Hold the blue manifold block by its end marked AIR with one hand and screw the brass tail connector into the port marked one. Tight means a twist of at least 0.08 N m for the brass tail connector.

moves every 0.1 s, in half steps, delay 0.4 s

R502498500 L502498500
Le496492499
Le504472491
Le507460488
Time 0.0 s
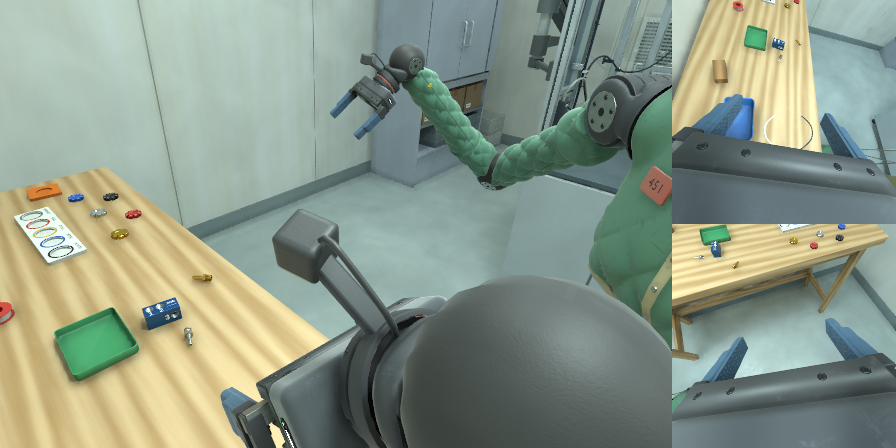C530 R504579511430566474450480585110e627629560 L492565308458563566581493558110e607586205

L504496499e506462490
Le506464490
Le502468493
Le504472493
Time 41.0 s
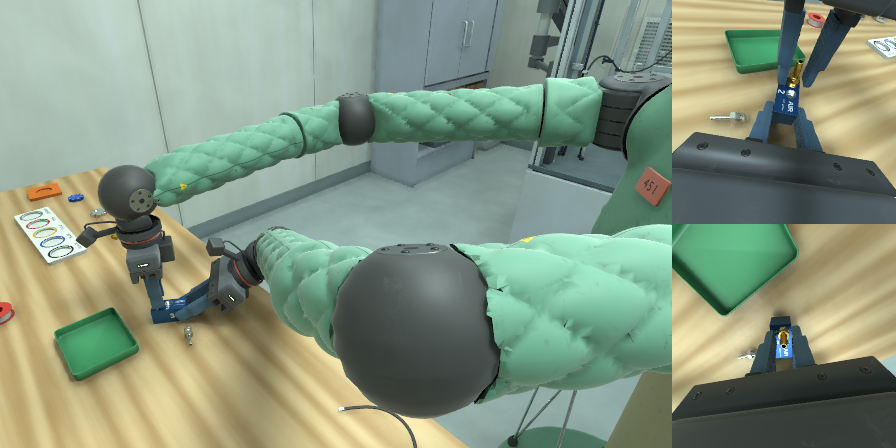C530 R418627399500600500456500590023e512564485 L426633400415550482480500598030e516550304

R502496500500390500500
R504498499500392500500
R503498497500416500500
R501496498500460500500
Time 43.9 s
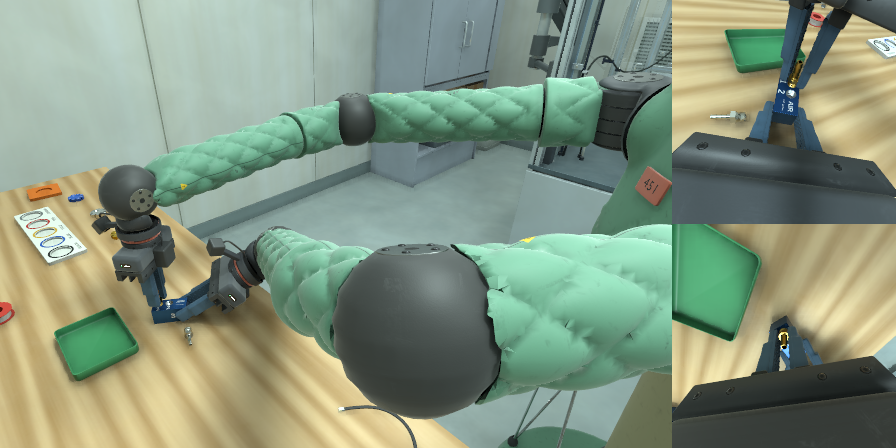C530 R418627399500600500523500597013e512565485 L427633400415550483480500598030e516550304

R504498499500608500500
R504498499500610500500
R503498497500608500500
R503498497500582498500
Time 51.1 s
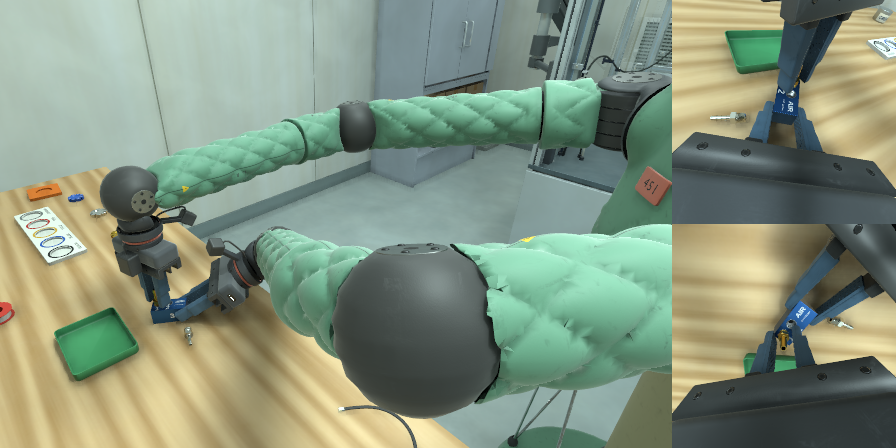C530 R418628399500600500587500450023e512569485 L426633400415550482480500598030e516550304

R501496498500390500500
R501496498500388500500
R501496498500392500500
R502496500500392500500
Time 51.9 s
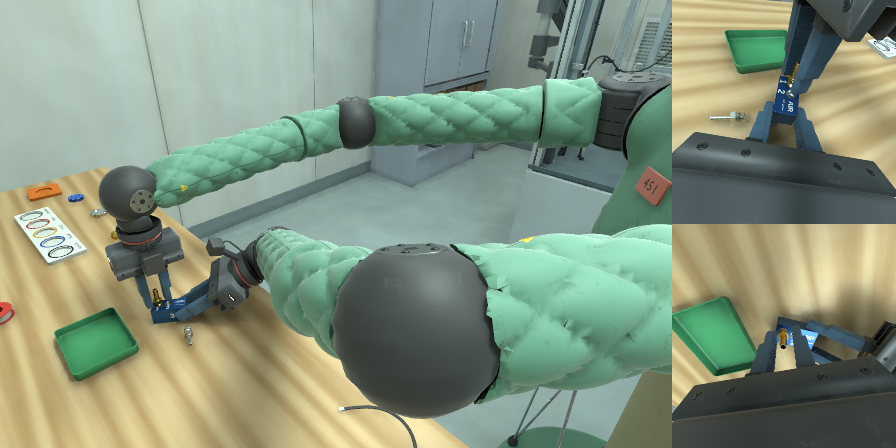C530 R418628399500600500571500570023e512567485 L426633400415550482480500598030e516550304

R504496499500392500500
R504496499500390500500
R502496500500390500500
R501496498500390500500
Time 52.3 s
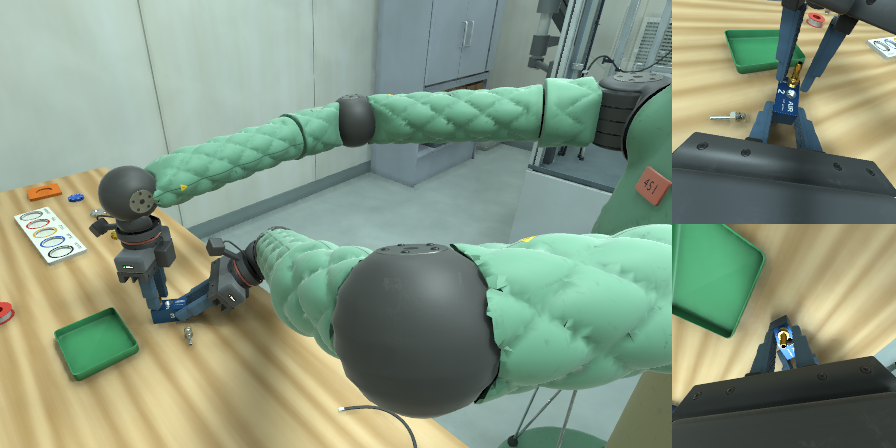C530 R418628399501600500496500600023e512565485 L426633400415550482480500598030e516550304

R501496498500390500500
R503496497500390500500
R504496499500392500500
R502496500500392500500
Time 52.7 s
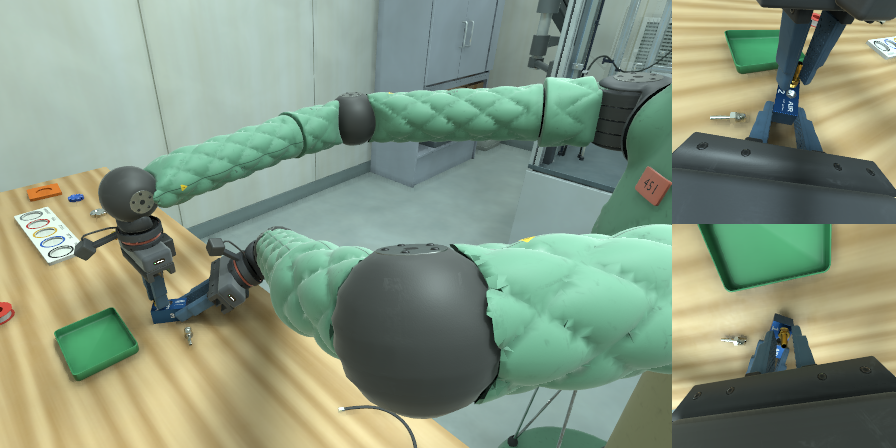C530 R418628399500600501423500564023e512564485 L426633400415550482480500598030e516550304

R502498500500396500500
R503498497500436498500
R503496497500478498500
hold
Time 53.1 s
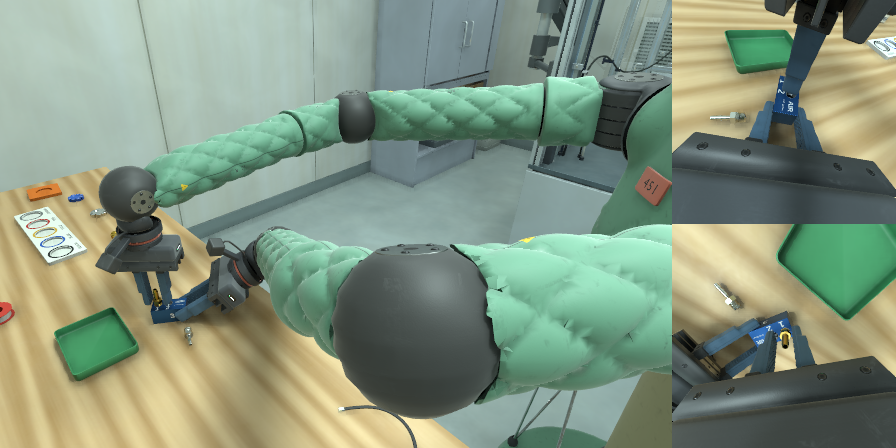C530 R418628399500600501401500486023e512563485 L426633400415550482480500598030e516550304

R502496500500500502477
hold
R502496500500502500500
hold
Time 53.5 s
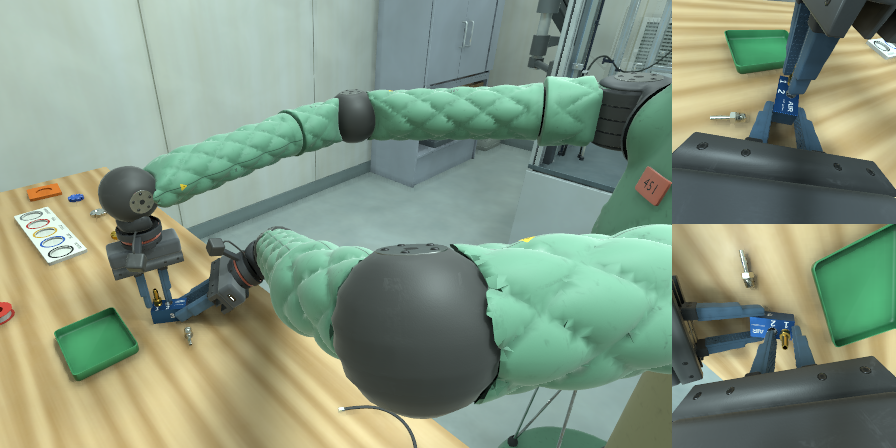C530 R418628399501600500414501449023e512563485 L426633400415550482480500598030e516550304

R504498499500508500500
R504496499500546500500
R504496499500588500500
R504498499500604500500
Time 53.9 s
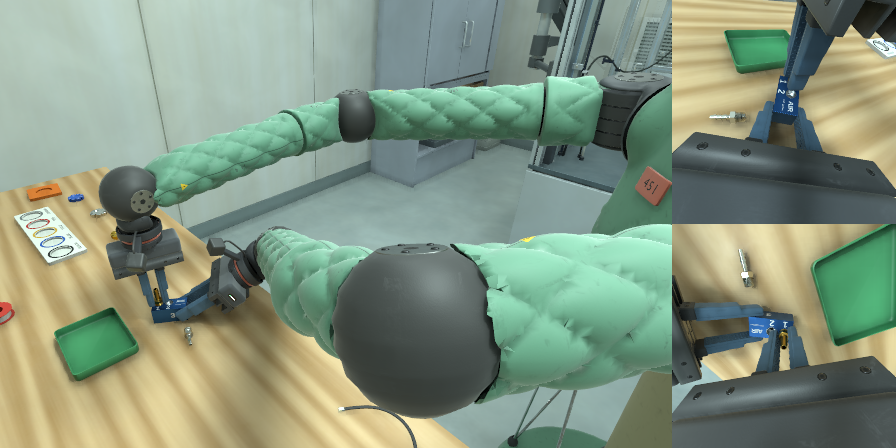C530 R418628399500600500414500449013e512563485 L426633400415550483480501598030e516550304

R504498499500608500500
R504498499502612500500
R504496499502612500500e494504475
R504496499500610500500
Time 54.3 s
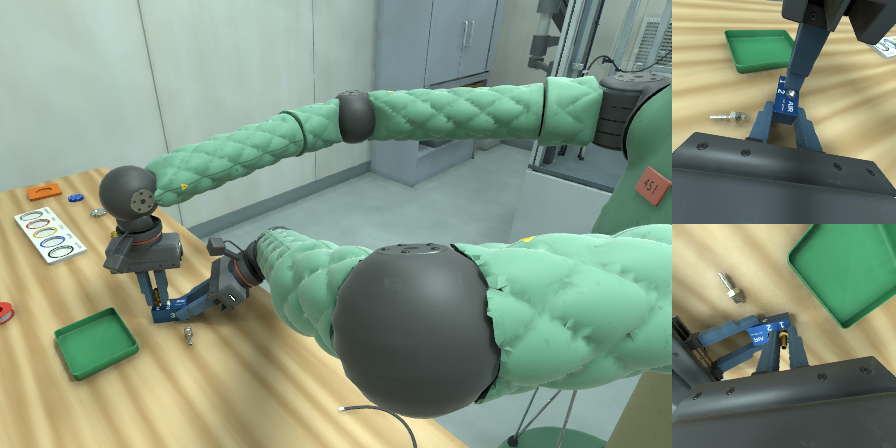C530 R418628399500600500400500491013e512563485 L427633400415550483480500598030e516550304

R504496499500608500500
R504498499502612500500
R504496499502610500500
R504496499500612500500
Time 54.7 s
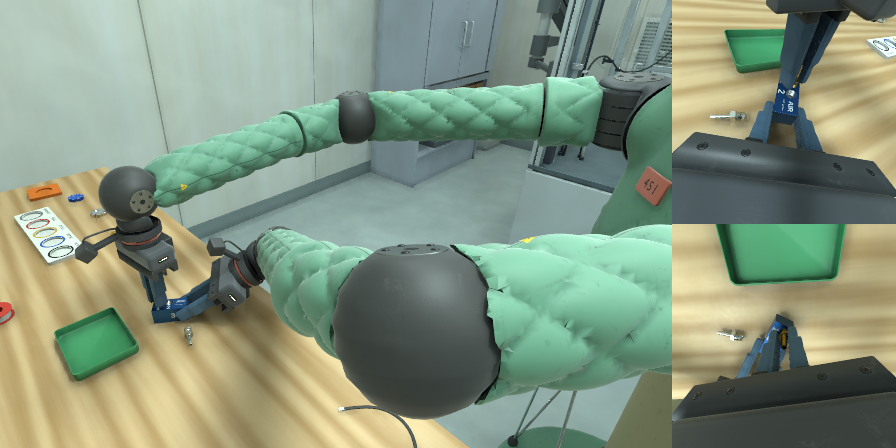C530 R418628399500600500427500568013e512564485 L427633400415550483480500598030e516550304

R504496499500610500500
R504496499502610500500
R506498499502610500500
R506498499502612500500
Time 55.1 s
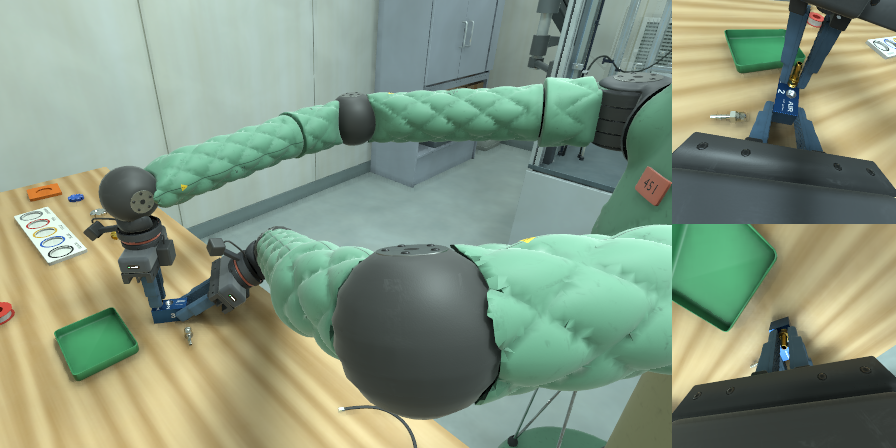C530 R418628399500600500502500600013e512564485 L427633400415550483480500598030e517550304

R504496499500610500500
R503496497500610500500
R504498499500608498500
R504498499500610498500
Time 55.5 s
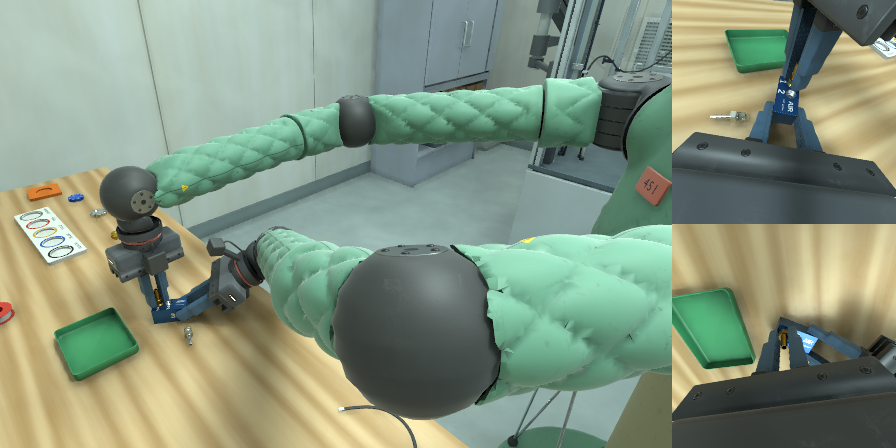C530 R418628399500600500576500565013e512566485 L427633400415550483480500598030e517550304

R504496499502602500500
R503496497502564500500
R503496497500522500500
hold
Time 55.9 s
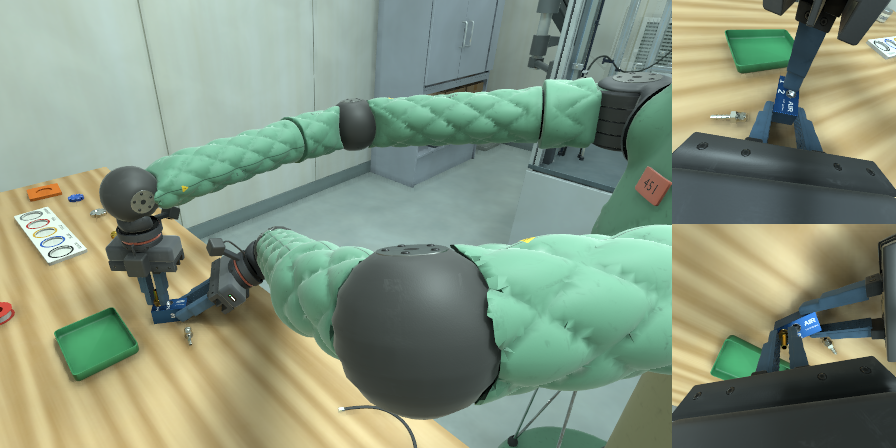C530 R418628399500600500599500488013e512568485 L427633400415550482480500598030e517550304

hold
R504496499500500500510
hold
hold
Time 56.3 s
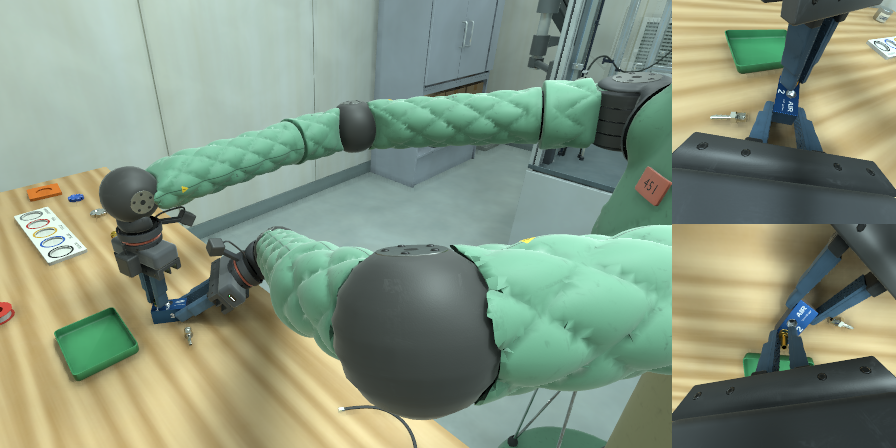C530 R418628399500600500587500451013e512569485 L426633400415550482480500598030e517550304

hold
R501496498500494500500
R501496498500456500500
R504496499502418500500
R504496499502402500500
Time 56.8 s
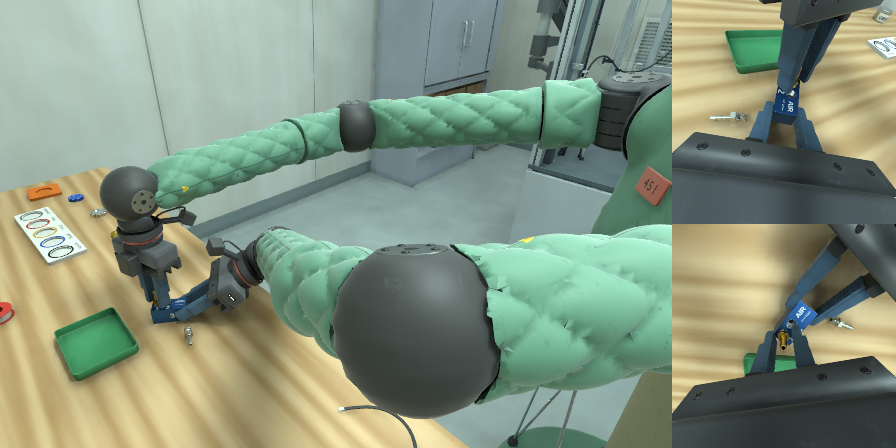C530 R418628399500600500587500451023e512569485 L426633400415550482480500598030e516550304

R501496498500398500500
R502496500500398500500
R502496500500398500500
R503496497500396500500
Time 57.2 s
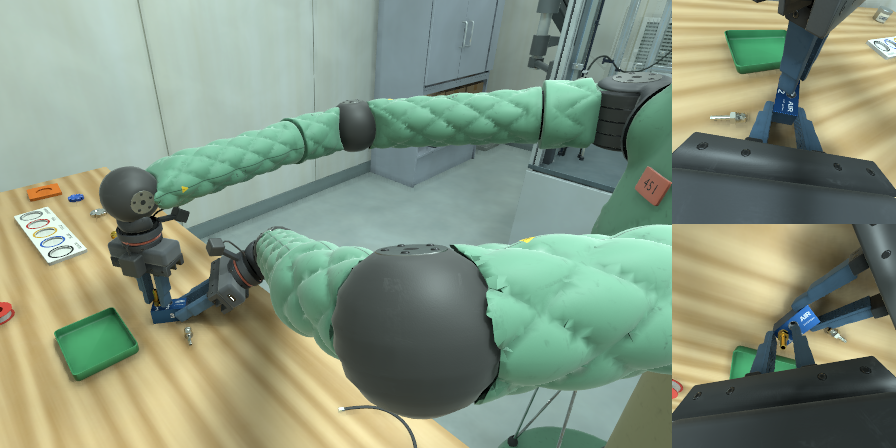C530 R418628399500600500598500481023e512568485 L426633400415550482480500598030e516550304

R503498497500398500500
R502496500500396500500
R502496500500398500500
R504496499500398500500
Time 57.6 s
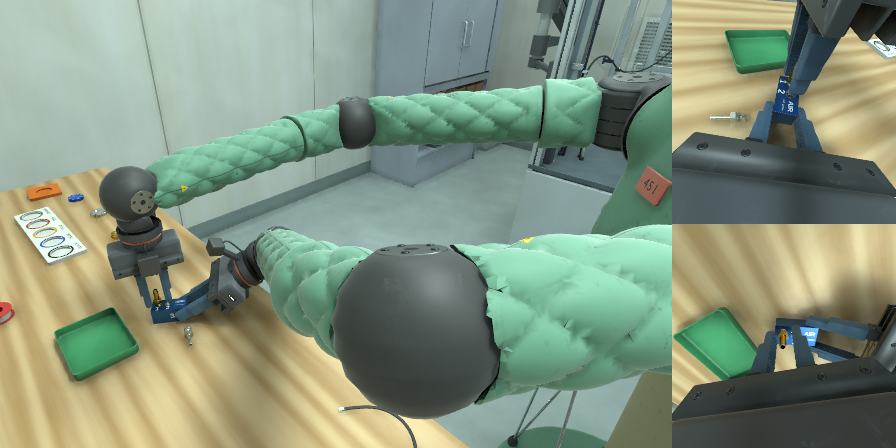C530 R418628399500600500582500557023e512567485 L426633400415550482480500598030e516550304

R503496497500396500500
R501496498500400500500
R502496500500400500500
R502496500500396500500
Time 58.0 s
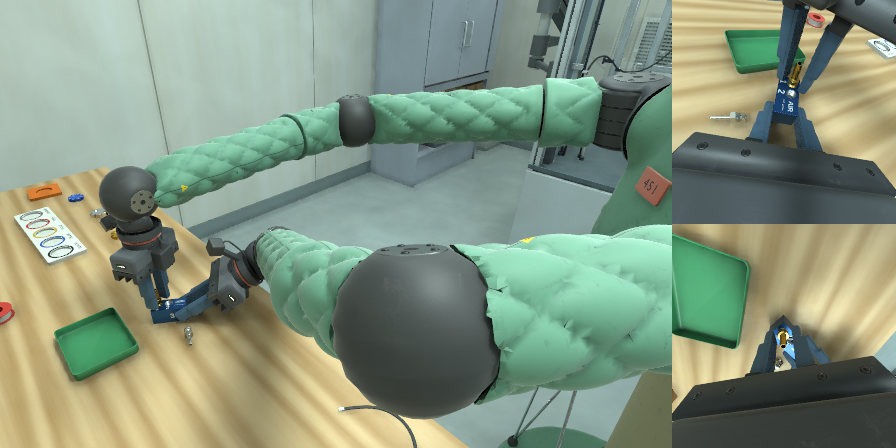C530 R418628399500600500519500598023e512565485 L426633400415550482480500598030e516550304

R501496498500406500500
R503496497500440500500
hold
R502496500500498500500
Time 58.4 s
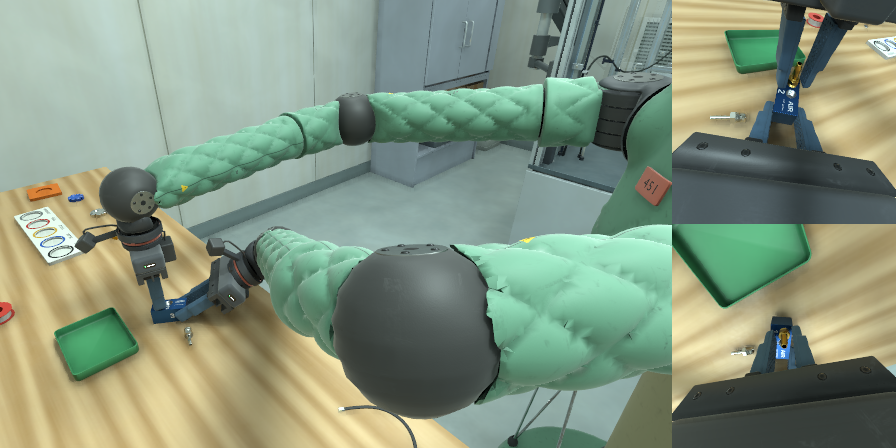C530 R418628399500600500444500583023e512564485 L426633400415550482480500598030e516550304

R502496500500500500477
hold
hold
hold
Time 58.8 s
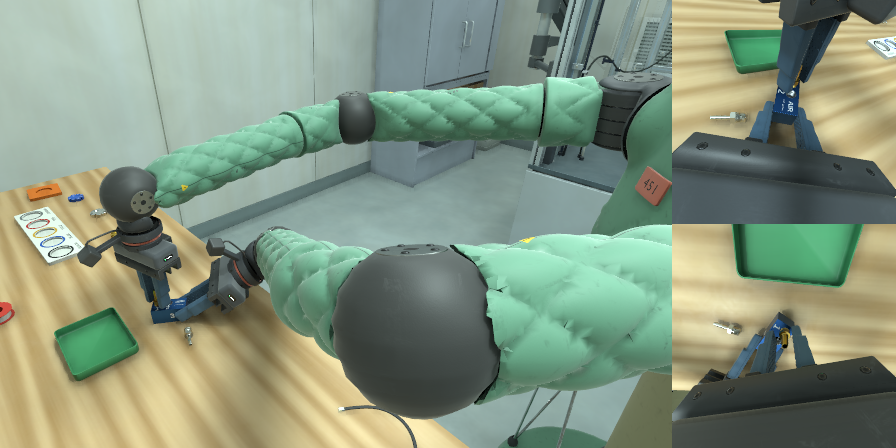C530 R418628399500600500413500549023e512564485 L426633400415550482480500598030e516550304

R503496497500508500500
R503496497500546500500
R503498497500586500500
R503498497500606500500
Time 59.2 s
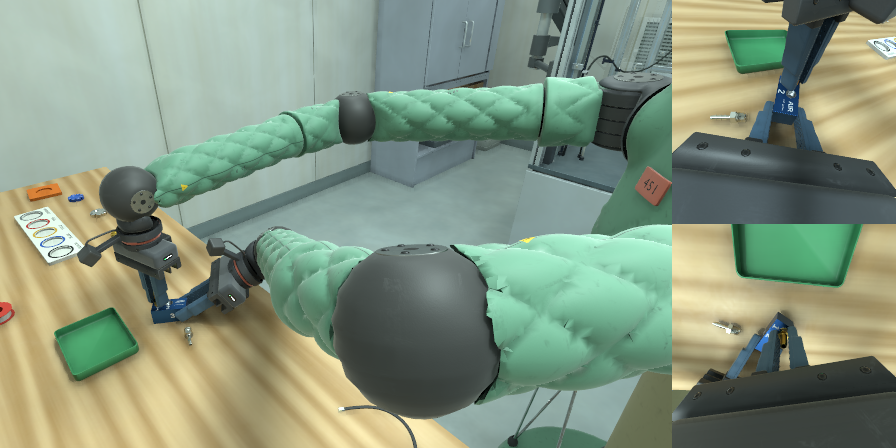C530 R418628399500600500413500549013e512564485 L426633400415550482480500598030e516550304

R504496499500606500500
R502496500500606500500
R502498500502608500500
R504498499502606500500
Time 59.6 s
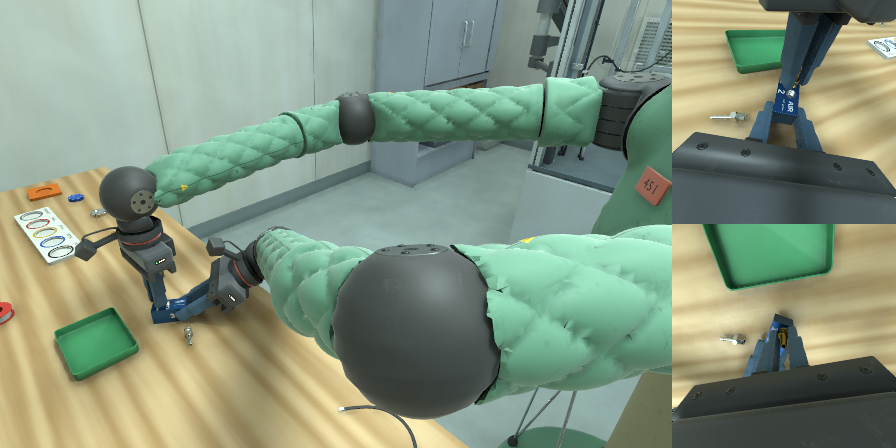C530 R418628399500600500435500576013e512565485 L426633400415550482480500598030e516550304

R504496499502606501500
R502496500502606500500e496508476
R502498500500608500500
R502498500502608500500
